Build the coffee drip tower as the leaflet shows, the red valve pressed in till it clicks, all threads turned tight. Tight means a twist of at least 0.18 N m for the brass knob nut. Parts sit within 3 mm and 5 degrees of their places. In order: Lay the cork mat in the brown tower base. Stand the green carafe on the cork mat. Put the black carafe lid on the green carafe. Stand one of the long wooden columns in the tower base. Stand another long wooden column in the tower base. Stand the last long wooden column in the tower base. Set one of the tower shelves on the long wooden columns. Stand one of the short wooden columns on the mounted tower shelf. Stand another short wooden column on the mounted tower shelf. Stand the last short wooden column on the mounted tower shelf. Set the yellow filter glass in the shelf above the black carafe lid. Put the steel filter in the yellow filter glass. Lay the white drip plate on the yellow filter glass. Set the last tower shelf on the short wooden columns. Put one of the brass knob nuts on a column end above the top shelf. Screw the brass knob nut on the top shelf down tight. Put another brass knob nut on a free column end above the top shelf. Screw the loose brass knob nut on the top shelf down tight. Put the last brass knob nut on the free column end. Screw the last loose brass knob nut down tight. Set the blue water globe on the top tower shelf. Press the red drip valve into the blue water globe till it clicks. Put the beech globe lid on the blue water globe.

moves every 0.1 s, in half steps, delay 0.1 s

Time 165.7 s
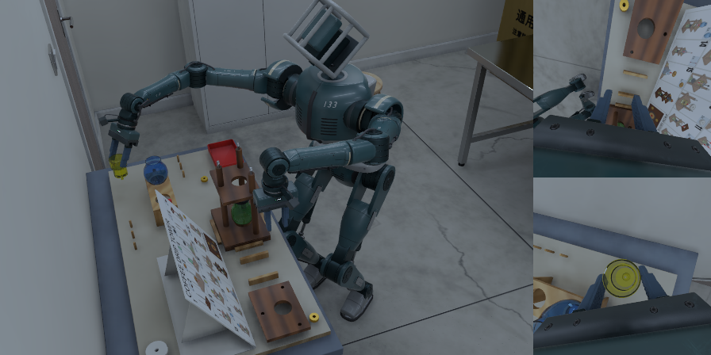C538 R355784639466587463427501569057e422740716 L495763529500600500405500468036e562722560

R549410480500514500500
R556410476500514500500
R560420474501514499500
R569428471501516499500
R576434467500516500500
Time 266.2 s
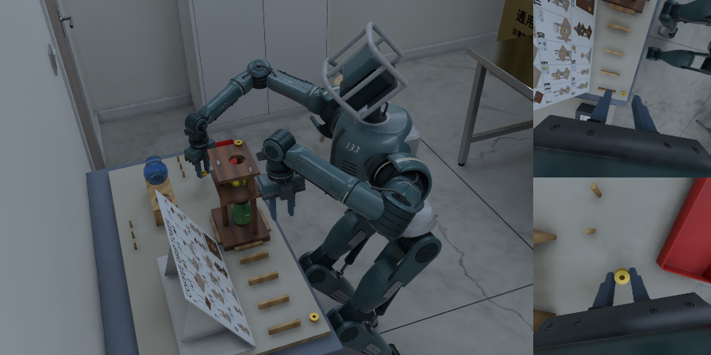C538 R428806647500600500568500574026e482732696 L499742516501600499595500532036e559712480

hold
R500500500
R500496500 L500498500499500501505
R501480499500498500500 L499488499
R503460494500494500500 L500474497500500500500e504480510
R511436483500486500500 L500466500e507468515
R519418468500478500500 L500466503e508466518
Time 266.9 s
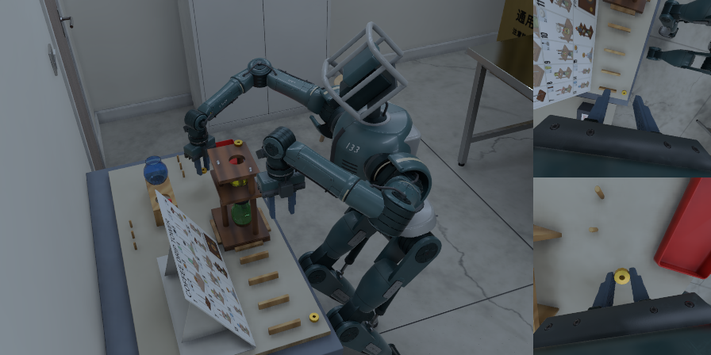C538 R429802647500600500566500575026e483731696 L499740516500600498595500532041e559710481

R526414458500472500500 Le507476513
R527416454501470499500 L501502501
R528418450501470499500
R531418447500468500500e501460473
R530420448500468500500e502460472
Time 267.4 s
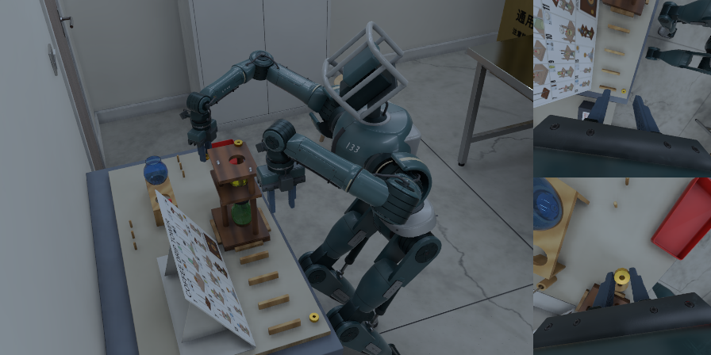C538 R434781637500600500548500588026e484721693 L499736516500600499595500532041e561705483

R527418448500468500500e501462467 L500500500
R524418448500468500500
R523418447500470500500
R518416446500470500500
R513420446500472500500
